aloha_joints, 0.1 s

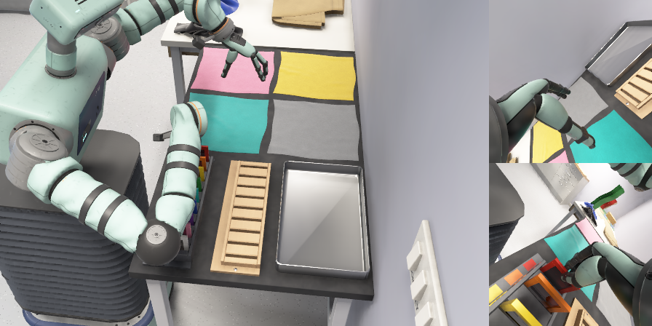R joints 79 42 -51 124 107 -82 19, 383 28 80, 2 4 -100, -11 99 4, 0, tips 12 33 104, 17 46 105, 3 45 105. L joints 109 69 -57 122 117 -116 116, 500 137 232, 0 0 -100, -100 0 0, 81, tips 13 10 103, 18 -89 104, 3 -90 105. Torso joints 137. Base. Camera 628 -935 973, -8 71 -70, 99 11 0
[1.894, 1.206, -1.001, 2.138, 2.045, -2.027, 2.021, 1.00, 0.013, 0.010, 0.103, 0.018, -0.089, 0.104, 0.003, -0.090, 0.105, 1.379, 0.738, -0.892, 2.163, 1.862, -1.423, 0.331, 0.00, 0.012, 0.033, 0.104, 0.017, 0.046, 0.105, 0.003, 0.045, 0.105, 0.137, 0.000, 0.000, 0.000]

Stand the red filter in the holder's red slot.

[1.894, 1.207, -1.001, 2.138, 2.045, -2.027, 2.021, 1.00, 0.013, 0.010, 0.103, 0.018, -0.089, 0.104, 0.003, -0.090, 0.105, 1.371, 0.736, -0.895, 2.163, 1.852, -1.420, 0.327, 0.01, 0.014, 0.063, 0.088, 0.016, 0.025, 0.094, 0.004, 0.034, 0.100, 0.137, 0.000, 0.000, 0.000]
